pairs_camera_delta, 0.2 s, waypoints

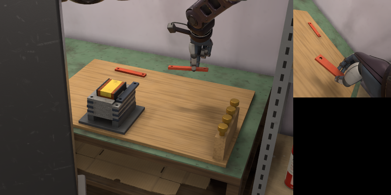R 144 -95 1240, -4 92 38, 20 -36 91, 14, tips 13 23 105, 20 50 105, 5 50 105, -9 36 47, -19 35 43. Base. Camera 700, 1 -86 -51

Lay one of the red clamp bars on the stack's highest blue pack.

position x=-13 y=-1 z=+3 rotation rx=-4.2 ry=-6.5 rz=-2.8 grip=-14 thumb thumb_x=+3 thumb_y=+26 thumb_z=-10 index index_x=-3 index_y=-11 index_z=-4 middle middle_x=-1 middle_y=-11 middle_z=-5 ring ring_x=+0 ring_y=+0 ring_z=+0 little little_x=+0 little_y=+0 little_z=+0 | base forward=+0 left=+0 turn_left=+0.0
